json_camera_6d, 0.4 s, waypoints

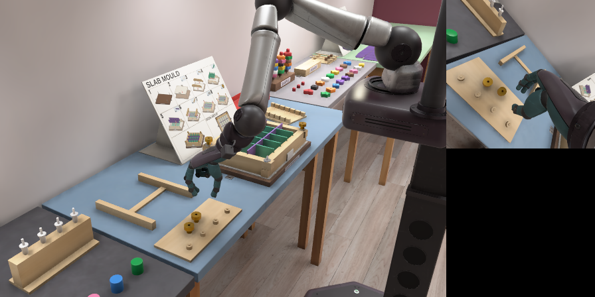R -49 113 1120, 0 90 44, -96 -12 25, 34, tips 15 22 125, 23 71 125, 6 71 125, -10 40 66, -22 39 60. Base. Camera 1524, 1 -90 -44
{"arm": {"position": [-0.049, 0.113, 1.120], "rotation": [-0.272, 0.426, -0.863, -0.962, -0.117, 0.246], "gripper": 0.034, "thumb": [0.015, 0.022, 0.125], "index": [0.023, 0.071, 0.125], "middle": [0.006, 0.071, 0.125], "ring": [-0.010, 0.040, 0.066], "little": [-0.022, 0.039, 0.060]}, "base": [0.000, 0.000, 0.000]}

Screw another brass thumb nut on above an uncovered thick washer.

{"arm": {"position": [-0.072, 0.151, 1.108], "rotation": [-0.027, 0.435, -0.900, -1.000, -0.016, 0.022], "gripper": 0.034, "thumb": [0.014, 0.021, 0.125], "index": [0.024, 0.071, 0.125], "middle": [0.006, 0.072, 0.125], "ring": [-0.010, 0.041, 0.065], "little": [-0.021, 0.039, 0.059]}, "base": [0.000, 0.000, 0.000]}
